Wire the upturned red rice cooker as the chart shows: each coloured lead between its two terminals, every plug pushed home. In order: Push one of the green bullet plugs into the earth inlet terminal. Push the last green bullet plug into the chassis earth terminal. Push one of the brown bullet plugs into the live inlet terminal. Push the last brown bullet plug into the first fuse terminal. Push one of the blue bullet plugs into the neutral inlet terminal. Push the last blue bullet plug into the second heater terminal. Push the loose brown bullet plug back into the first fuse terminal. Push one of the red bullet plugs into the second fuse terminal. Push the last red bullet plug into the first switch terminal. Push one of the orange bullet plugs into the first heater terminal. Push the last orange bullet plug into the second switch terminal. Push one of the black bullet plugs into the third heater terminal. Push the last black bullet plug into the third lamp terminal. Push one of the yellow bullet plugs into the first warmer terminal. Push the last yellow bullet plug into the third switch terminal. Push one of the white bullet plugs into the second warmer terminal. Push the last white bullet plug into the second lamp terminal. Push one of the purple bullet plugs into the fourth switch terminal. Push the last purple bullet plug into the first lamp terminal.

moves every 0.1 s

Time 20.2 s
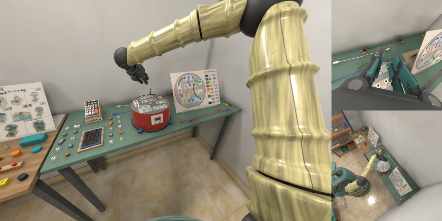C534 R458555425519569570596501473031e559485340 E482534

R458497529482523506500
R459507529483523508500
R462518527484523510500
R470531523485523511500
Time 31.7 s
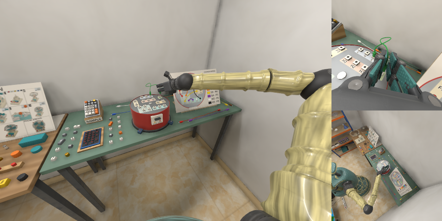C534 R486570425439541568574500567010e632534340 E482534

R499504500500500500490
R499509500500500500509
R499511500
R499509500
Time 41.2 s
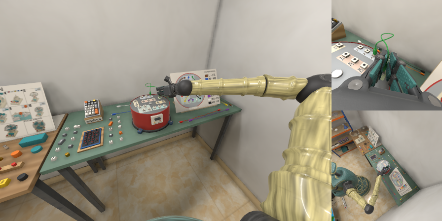C534 R486576426436536568573501568010e633539342 E482534

hold
hold
hold
R499496500
R499491500500500500508
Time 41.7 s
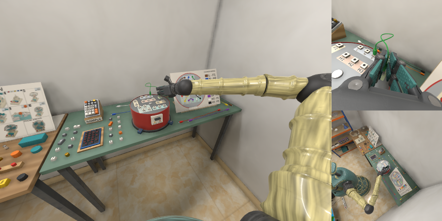C534 R485575426436537568573501568010e633538341 E482534

R499487500
R500487500
R500490500
R500493500
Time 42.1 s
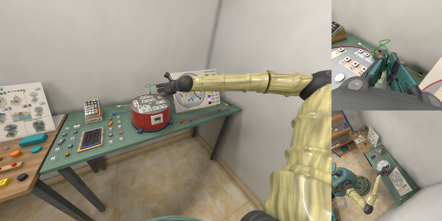C534 R486570426436536568573501568010e632535340 E482534

hold
hold
hold
R503505500
R505511500
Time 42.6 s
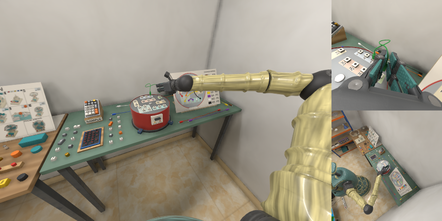C534 R486570426436537568573501568010e633535340 E482534

R504509500
hold
hold
hold
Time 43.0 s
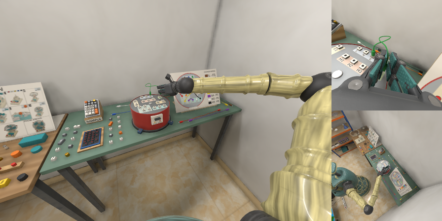C534 R487573426436536568573501568010e634537340 E482534

hold
hold
R500500499
R500501499
R500502500
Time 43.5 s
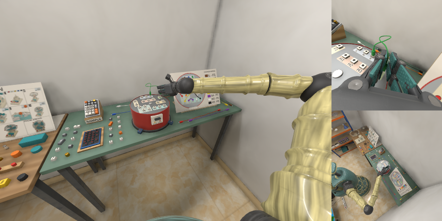C534 R487573426436536568573501568010e634537340 E482534

R499502500
hold
R499501499
R500502499
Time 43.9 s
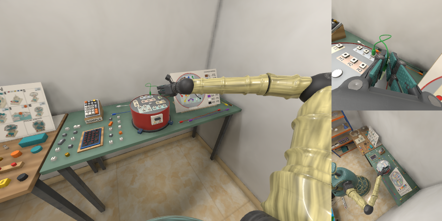C534 R487574426436536568573501568010e634537340 E482534

R500502500
R500501500
R499501500
R499502500
R500500500
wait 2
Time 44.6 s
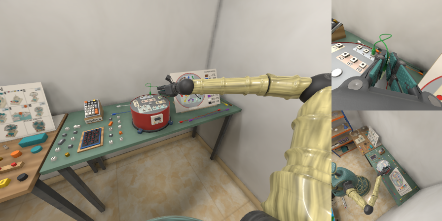C534 R487574426436536568573501568010e634538340 E482534

hold
R499500500
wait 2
R499497500
R499493500
R499491499
